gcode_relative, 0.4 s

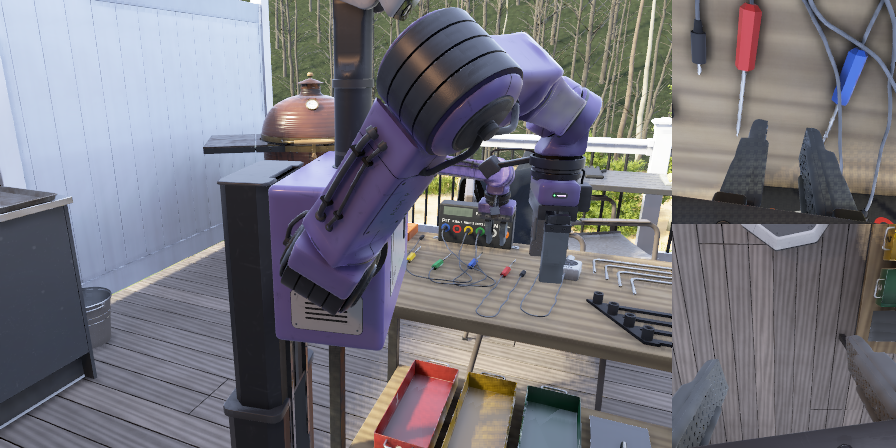R 350 -80 299, 0 0 -100, 0 100 0, 94. L 341 654 87, 6 20 -98, -96 30 0, 27. Base. Camera 219 -807 563, -23 93 -29, 97 24 -1

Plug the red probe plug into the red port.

T2 G91 G1 X46.7 Y-54.4 Z-17.1 A0.2 B0.1 C-0.8 S27.3
